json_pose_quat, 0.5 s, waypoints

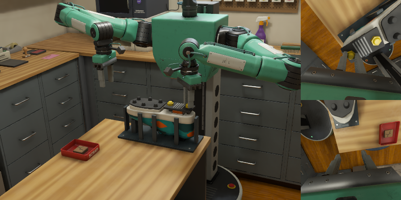R 533 -163 1073, 1 1 -100, 100 9 1, 58. L 505 193 1025, 0 0 -100, -65 -76 0, 21. Base. Camera 1653 691 1547, -80 -47 -37, -49 87 -4
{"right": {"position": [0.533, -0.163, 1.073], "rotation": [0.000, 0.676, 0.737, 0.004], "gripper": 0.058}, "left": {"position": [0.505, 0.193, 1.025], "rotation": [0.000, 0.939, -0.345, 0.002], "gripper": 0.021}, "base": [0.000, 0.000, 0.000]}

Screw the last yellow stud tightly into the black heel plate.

{"right": {"position": [0.534, -0.163, 1.073], "rotation": [-0.003, 0.678, 0.735, 0.002]}, "left": {"position": [0.507, 0.192, 1.023], "rotation": [0.000, 0.939, -0.343, 0.005], "gripper": 0.035}}
